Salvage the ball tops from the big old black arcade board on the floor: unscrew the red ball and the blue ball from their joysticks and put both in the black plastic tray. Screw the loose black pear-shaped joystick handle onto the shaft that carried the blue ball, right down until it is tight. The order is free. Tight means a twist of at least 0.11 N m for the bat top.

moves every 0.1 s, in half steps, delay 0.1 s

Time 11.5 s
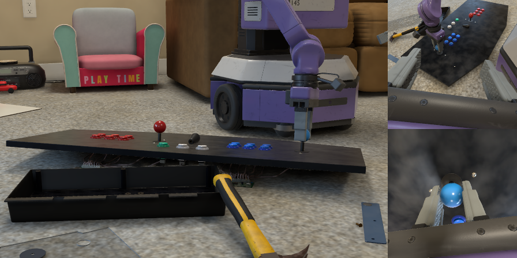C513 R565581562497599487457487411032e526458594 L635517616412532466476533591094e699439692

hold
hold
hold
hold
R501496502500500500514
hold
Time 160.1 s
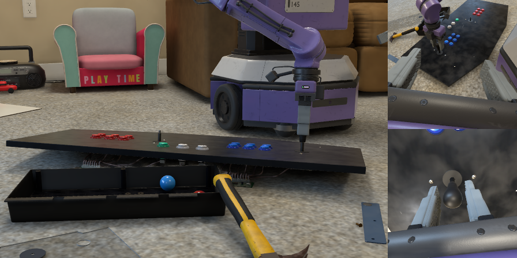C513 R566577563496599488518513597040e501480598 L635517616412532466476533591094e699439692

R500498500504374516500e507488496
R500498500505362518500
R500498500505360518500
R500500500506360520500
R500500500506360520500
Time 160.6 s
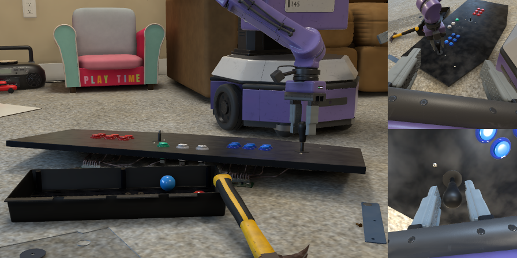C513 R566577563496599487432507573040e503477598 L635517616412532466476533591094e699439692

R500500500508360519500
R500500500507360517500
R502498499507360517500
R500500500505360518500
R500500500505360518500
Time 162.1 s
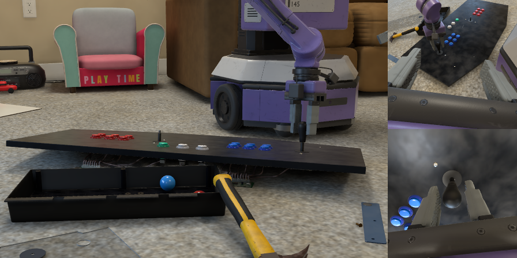C513 R566577563496599487571493430040e513465595 L635517616412532466476533591094e699439692

R500500500506360520500
R500498500505368518460
R500500500504406512500
hold
hold
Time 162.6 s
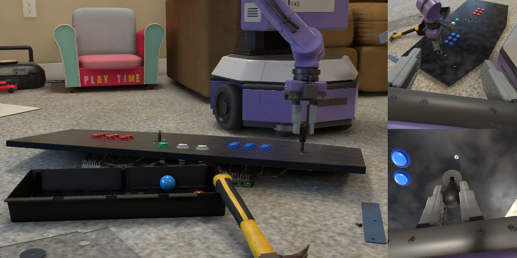C513 R566577563496599487599506514025e516462595 L635517616412532466476533591094e699439692

R500500500500506500500
R500500500499546494500
R500500500498592488500
R500500500496626484500
R500500500495636482500
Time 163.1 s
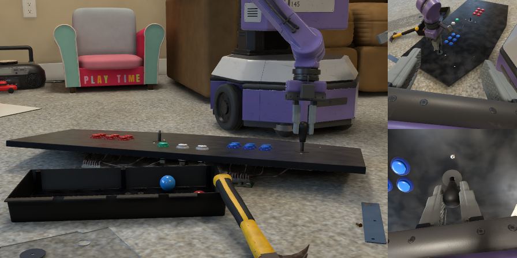C513 R566577563496599487599502484025e515462595 L635517616412532466476533591094e699439692

R501500502495638482500
R500500500494640480500
R500500500494640480500
R500500500492640481500e477524503
R500500500493640483500
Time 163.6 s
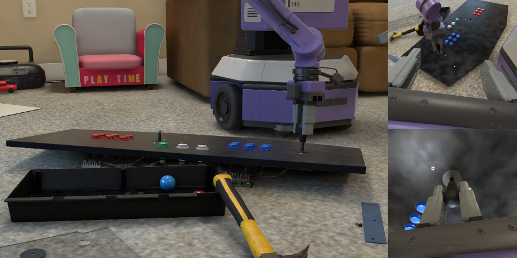C513 R566577563496599487535490407025e512465595 L635517616412532466476533591094e699439692

R500500500495640482500
R500500500494638480500
R500500500492638481500
R500500500493640483500
R500500500495640482500
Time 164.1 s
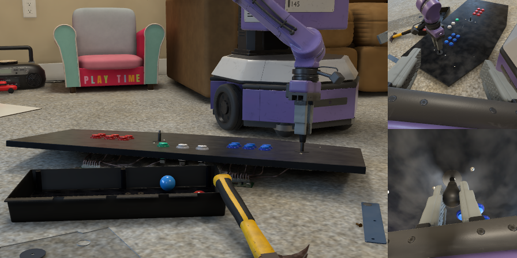C513 R566577563496599487437487424025e508470596 L635517616412532466476533591094e699439692

R500500500494640480500
R500500500492638481500
R500500500493640483500
R502500499495640482500
R500500500495640482500
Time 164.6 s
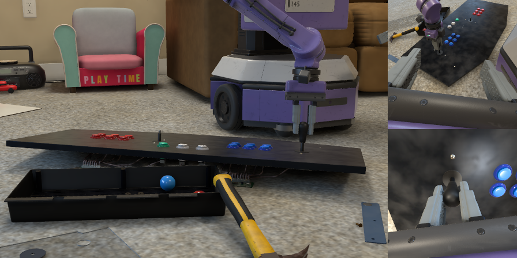C513 R566577563496599487402498517025e505474597 L635517616412532466476533591094e699439692

R500500500494640480500
R500500500493640483500
R500500500493636483500
R500500500496598488500
hold
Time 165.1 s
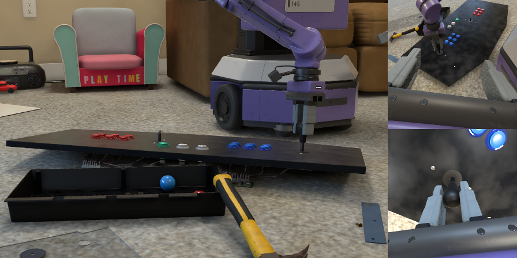C513 R566577563496599487462511592026e503478598 L635517616412532466476533591094e699439692

hold
hold
hold
R500500500500504500524
hold
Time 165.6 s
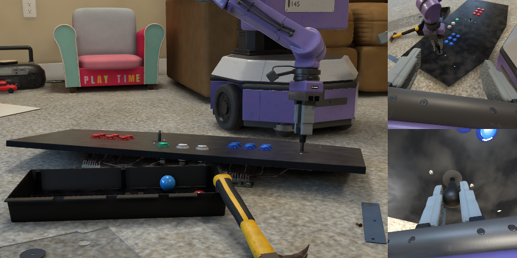C513 R566577563496599487475511596026e502479598 L635517616412532466476533591094e699439692

hold
hold
R501486502500500500505
R503462505
R502430512496496497511
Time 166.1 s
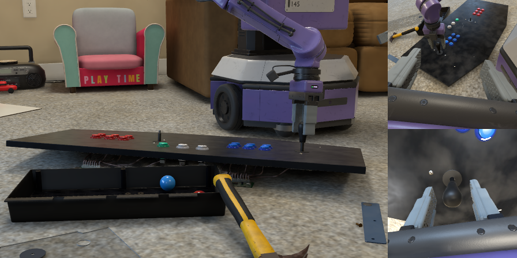C513 R566576563496599487476511596054e502479598 L635517616412532466476533591094e699439692

R500404525493488495500
R494394540481472494518
R488402558468454492500
R487420568459444490510
R487438566460446492500
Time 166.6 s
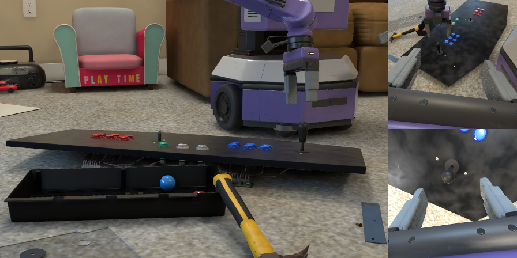C513 R565557571504597474460525588094e491471604 L635517616412532466476533591094e699439692

R492458549470460495500
R496478527
hold
hold
R500500500500500500500
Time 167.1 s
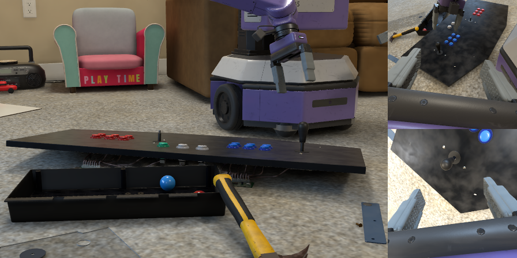C513 R563550578514591461443540572093e478472614 L635517616412532466476533591094e699439692

hold
hold
hold
hold
hold
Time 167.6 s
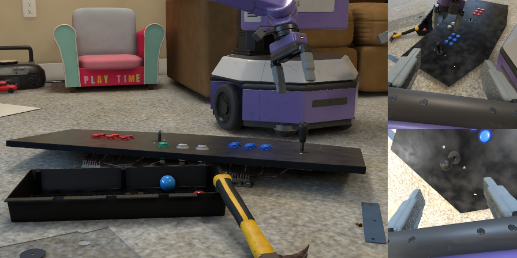C513 R563550578514591461443540572093e478472614 L635517616412532466476533591094e699439692

hold
hold
hold
hold
hold
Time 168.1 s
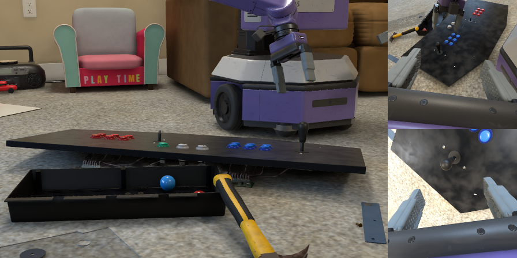C513 R563550578514591461443540572093e478472614 L635517616412532466476533591094e699439692

done
